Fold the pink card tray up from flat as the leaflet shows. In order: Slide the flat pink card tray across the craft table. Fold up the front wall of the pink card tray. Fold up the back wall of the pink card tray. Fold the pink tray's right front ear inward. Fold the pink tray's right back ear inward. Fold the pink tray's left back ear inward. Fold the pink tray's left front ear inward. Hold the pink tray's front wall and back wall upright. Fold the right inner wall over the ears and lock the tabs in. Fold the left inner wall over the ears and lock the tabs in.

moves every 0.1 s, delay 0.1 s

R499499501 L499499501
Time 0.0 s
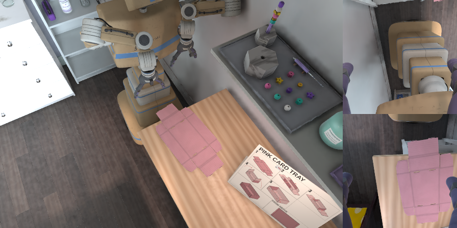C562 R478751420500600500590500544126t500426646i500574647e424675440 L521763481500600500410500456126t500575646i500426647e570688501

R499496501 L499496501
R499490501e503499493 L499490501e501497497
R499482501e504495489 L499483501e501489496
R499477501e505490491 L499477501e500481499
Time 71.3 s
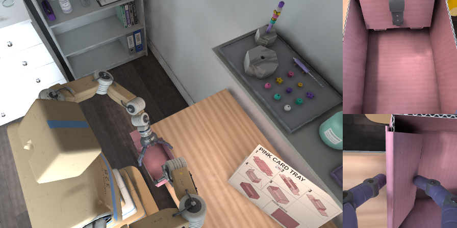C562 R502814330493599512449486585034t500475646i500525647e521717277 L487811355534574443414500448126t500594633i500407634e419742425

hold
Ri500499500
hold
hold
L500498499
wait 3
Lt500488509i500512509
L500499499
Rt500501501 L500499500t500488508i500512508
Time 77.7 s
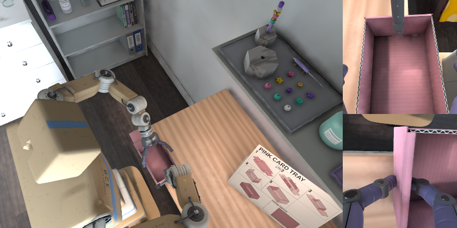C562 R503815328490598517449480584003t500490643i500509644e523719271 L489801351535574443415500447126t500581642i500420643e423738425

L508498487498500499500i500512503
L509499484498500498500t500493501i500512501
L509499483498500498500i500513500
L509499483497500498500t500497500i500512500
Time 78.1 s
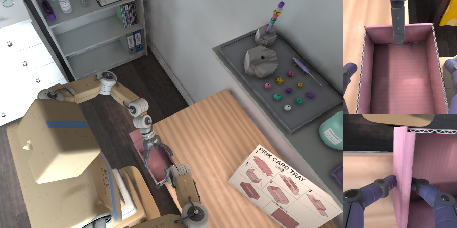C562 R503815328490598517449480584003t500490644i500509644e523719271 L492801345536572441415500448117t500569646i500435647e426740421

L510499484497500498500t500490500i500512500
L510500483498500498500t500490500i500513500
L509500483498500498500t500490500i500505500e510503489
L509500484497500498500t500492500i500505500e509502490
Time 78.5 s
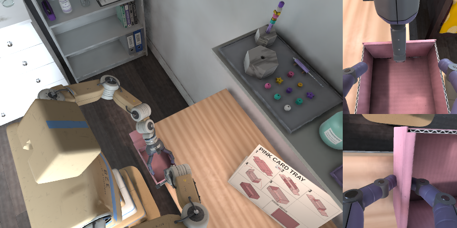C562 R503815328490598517449480584003t500490644i500509644e523719271 L497801338538569438415500448091t500558646i500451646e430743416

L509501484497500498500t500492500i500503500
L509502484497500498500t500492500
L508502486t500500501i500506500
L505501491499499499500t500493500i500518498
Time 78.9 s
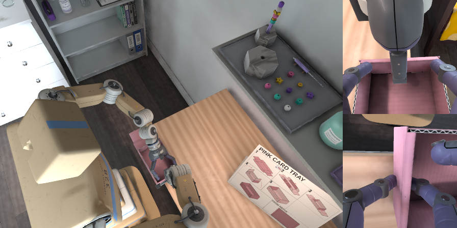C562 R503815328490598517449480583003t500490644i500509644e523719271 L501802331539565435414500448078t500549646i500454646e433745411

Lt500498500i500499500
Lt500497499
Li500491501
Lt500502500i500494500
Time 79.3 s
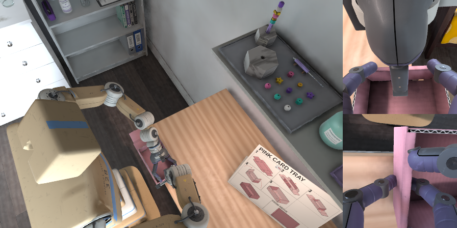C562 R503815328490598517449480583003t500490644i500509644e523719271 L502803330540564435415500447073t500546646i500456647e433745410

L499503500
L498507501
R499505499499500499500 L498508501
R499507499498500499500 L498510502
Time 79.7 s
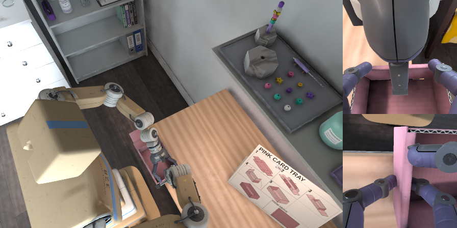C562 R503815328490598517449481584003t500490644i500509644e523719271 L502804330540564435415500447078t500548646i500453646e432746410

R499508499498500499500 L497514503
R499509499498500499500t500518490 L496518504
L495522504
L495526504
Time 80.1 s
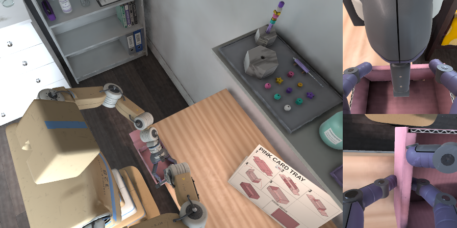C562 R503816328492599514448484584003t500491643i500510644e522719273 L503805330541561433415500448079t500549646i500454646e431747410

L494526504i500498502
R500500500 L500500500500500500500t500496501i500500502
L501500500t500495501
L502500499
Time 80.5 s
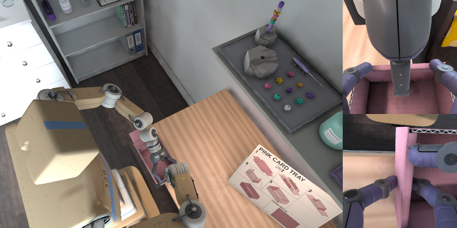C562 R504816328491599514448484584003t500491642i500511644e522719273 L503805330542560432415500448075t500546646i500454647e431748410

Lt500499500i500500501
hold
Rt500515493i500474486 Lt500505500i500497500
R499499500500500499500t500507497i500487495 L497497500502500501500t500507500i500494500
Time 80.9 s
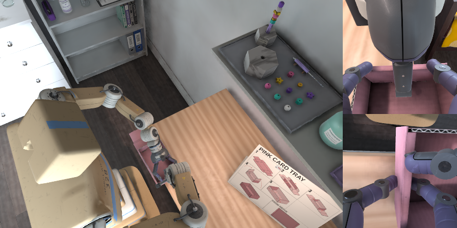C562 R504816328491599514448484584003t500491642i500511644e522719273 L503805330542560432415500448075t500545646i500454648e431748410

R498498501499501498500t500499500i500501500 L494492502503500502500t500508500
R497497500498501498500t500498500i500502500 L489489511505500503500i500495499
R497497500498500499500t500496500i500504500 L483490522507500504500t500501500i500499499
R498496500497500498500t500489501i500510500 L480492529507500504500t500499500i500501499e493483522
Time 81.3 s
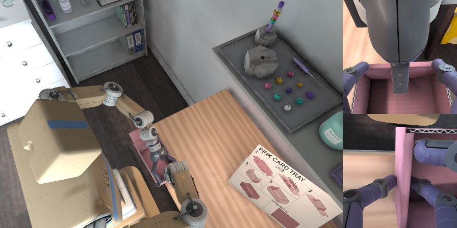C562 R503815328494599512448486585009t500488643i500513645e521718275 L500802334540566436415500448089t500553646i500448647e430744414

R499493500496500498500t500487502i500511501 L479493531506500504500
R499490500497500498500t500491502 L479495532505500504500
R499489500498500498500i500504501 L480497530505500503500
R499492499498500499500t500498501 L486498521503501502500
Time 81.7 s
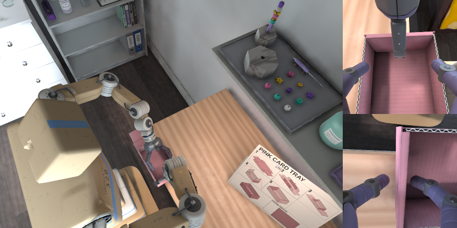C562 R503812328496600508448492585031t500476645i500524646e520716279 L491800348536573442415500447086t500552646i500449646e424739424

R499496500 L494499508
hold
hold
hold
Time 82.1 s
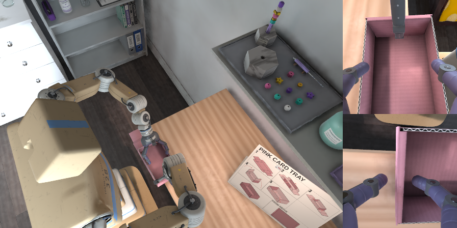C562 R503811328497600506448493585033t500475646i500524646e520715279 L489800352535574443415500448086t500552646i500449646e423738425

hold
R499488499t500501500i500499500 L488494513504506493500t500492500i500509500
R499477499501499500500t500505499i500493499 L477489527508512486500t500489500i500512500
R498472500503499502500t500502500i500498500 L472488533510515483500t500490500i500512500
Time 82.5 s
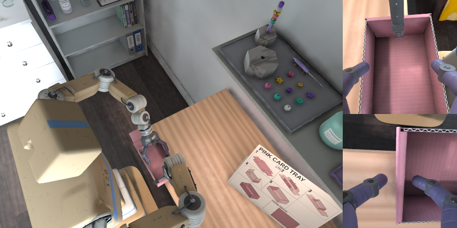C562 R503808328496600507448493585032t500475646i500524646e521712278 L486799356537574444412508453077t500547646i500454646e416736431

R498474501506501504500t500505499i500493499 L473489532510516484500t500494500i500512500e465483522
R498482502505511505500t500499501i500502501 L473489532510516484500t500496500i500506500
R498492504503521506500 L475491530510515484500t500491500i500505500
R497496506502526507500 L474496528510515484500t500495500i500504500
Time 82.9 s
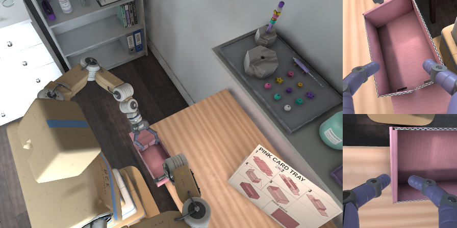C562 R502799329492599514458484589025t500478646i500520646e524710273 L475794370542573446410536477056t500539646i500465646e398729439

R496496506502526507500 L475501525509514483500t500495500
R496496505502526508500e502505492 L474506523509514483500t500497499i500505499
R496496505502526508500e501506495 L475510520510514483500t500492498i500511498
R496497506501526509500e501506494 L475512520511514482500t500497500i500503500
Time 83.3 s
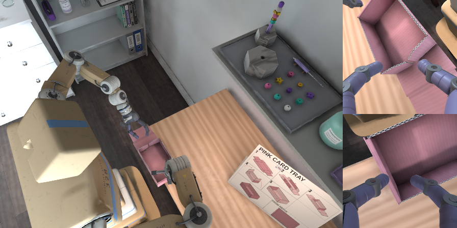C562 R501798333488597520497479598029t500477646i500522647e524713270 L464795382549569446420559502044t500532646i500470646e381726442

R495499507501526510500 L475513520511513482500t500501501i500497501
R494502509501525510500 L475513520510513482500t500503501
R493504510501525510500 L475514520510512482500
R492505511501525511500 L477517520510510484500
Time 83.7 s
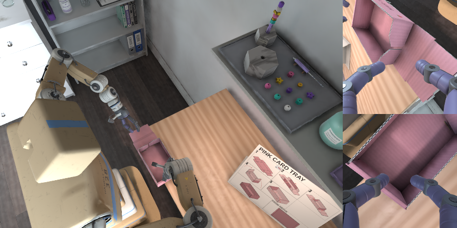C562 R499798337483595527537481591029t500477646i500522647e524718268 L454801391556563446441576527043t500531646i500470647e369723440

R492506512501525511500 L479523519508509485500
R492507511500524512500 L483528519506507487500
R492508512500523512500 L485532519504505488500
R492513512500521511500 L489533516502503489500
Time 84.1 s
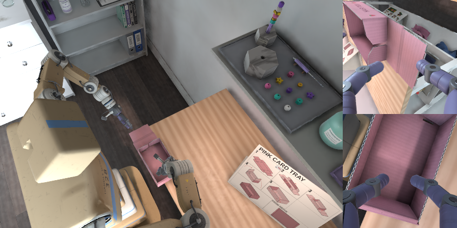C562 R495801343478591534571491570029t500477646i500522647e522725268 L445812400562556445462583541045t500531646i500470647e367728439

R491520512500517509500 L492532511500502491500
R490529513500510506500 L496529505498501493500
R490536513501505503500e486520514 L500527499496500495500
R494530507e489515510 L503524495495499497500
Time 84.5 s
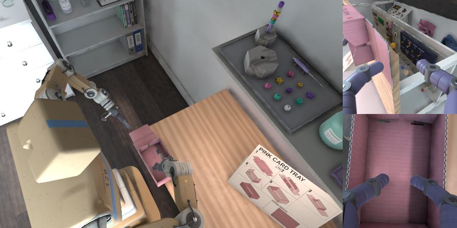C562 R491812349475589539584501554029t500477646i500522647e517735272 L443826405567546441475588540045t500531646i500470647e372741433

R498519501 L504520492496499497500
R500513498 L506514488497499498500
R501508498500500499500 L508506488499499499500
R500506498 L506497491
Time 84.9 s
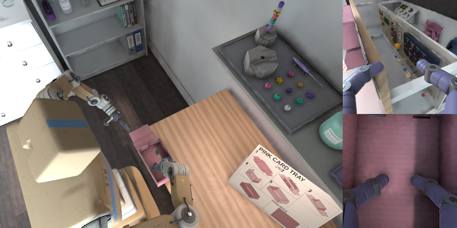C562 R490820351475588540585500553029t500476646i500522646e515738272 L445834400569539439478591534044t500531646i500470647e376750428

L504487496500500500500
L504477496499502501500
Rt500501500 L505471495500504502500
L508466493501505503500i500497501e501470520
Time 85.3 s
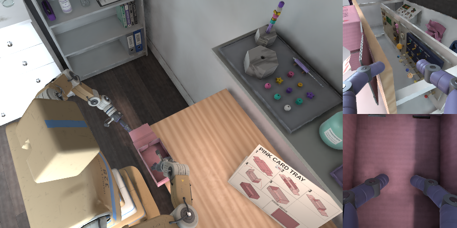C562 R490820351475588540585500553029t500476646i500522646e515738273 L446828399568539438478592534043t500531646i500471646e374744432

Ri500501501 L510462490502506505500
Ri500500501 L516461488504506506500
Rt500504499i500495499 L520464486505507508500
Rt500506499i500492498 L525468484507507510500i500498500
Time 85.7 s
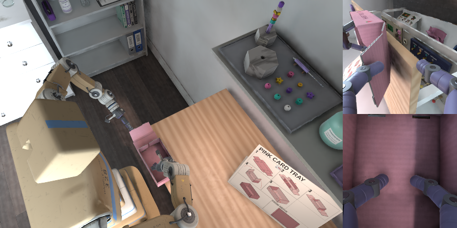C562 R491820351475588540585500553029t500476646i500522646e515738273 L452813395560546435475588540044t500531646i500470647e376731439

L527472484509506510500
Rt500506499i500494498 L529476482511506511500i500498500
Rt500499501i500507502 L529480480512505512500
R502505498 L527484478512504512500
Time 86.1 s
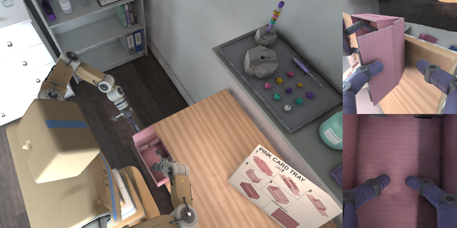C562 R490820351474588539585501553019t500479645i500514644e515738273 L463803388545564438466577554045t500531646i500469647e388726442

Rt500498502i500507502 L523488476512503511500
Ri500506502 L518493476511502509500
Ri500506502 L516498477511501508500e544494491
Rt500499502i500506502 L513503478510500506500i500499500e542496488
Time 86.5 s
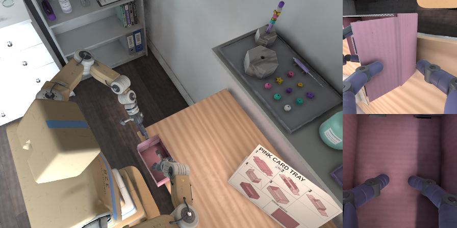C562 R490820351474588539585501553026t500477645i500519645e515738273 L472800378533579449458561567045t500531646i500469647e407723439

Ri500507502 L511508481508500505500
L509512484508500505500
Ri500507502 L507513488508500505500i500496501
Rt500498501 L504513492509500506500i500495501
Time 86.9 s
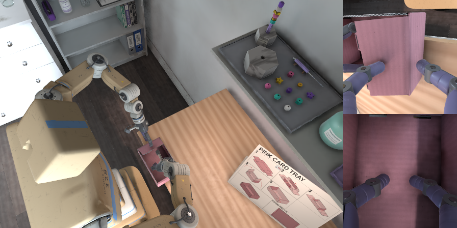C562 R490820351474588539585501553027t500477646i500521646e515738273 L476804372526588459454548574043t500531646i500471646e421724433

L502512494511500507500
Ri500507502 L501511496512500507500
L501510497511499507500
L500509498509499506500
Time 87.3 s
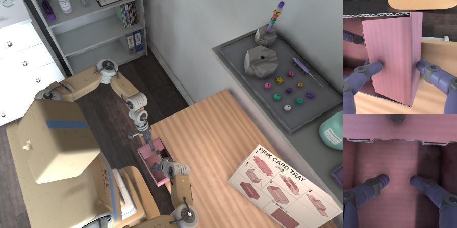C562 R490820351474588540585501553028t500477646i500521646e515738273 L477809370517595474450532581047t500531646i500467647e432724425

L499510499508500506500i500500501
Ri500508502 L500509499508500506500i500501501
L500507498508500505500
L500504498i500502500
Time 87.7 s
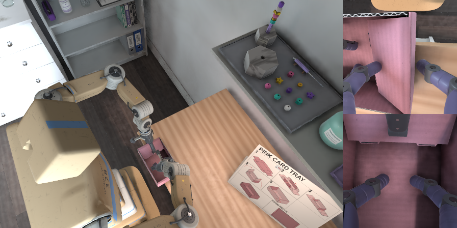C562 R490820351474588540585501553028t500477646i500522646e515738273 L477813370509598485447518583046t500531646i500468647e440724417

Ri500508503 L500502499502500501500
hold
Ri500508503
Rt500498501i500509503 Lt500495500
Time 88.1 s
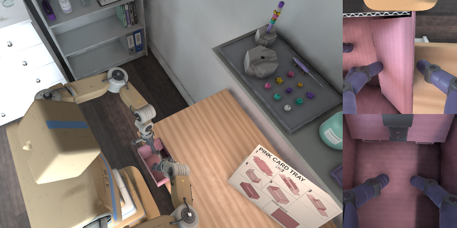C562 R490820351475588540585501553028t500477646i500522646e515738273 L477814370508599488447514584045t500531646i500469647e441724416

L500500498
L500500497t500495500
Lt500499500i500501500
Ri500510503 Lt500493498i500508498
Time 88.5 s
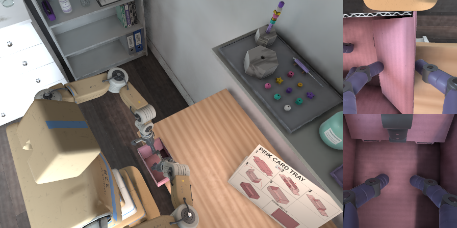C562 R490820351475588540585500553028t500477646i500521646e515738273 L478814370508599489447514584041t500528646i500470646e441724415

L499500499
L499500500i500508499
L498499501t500492498i500508499
Ri500511503 L498499502t500492498i500509498
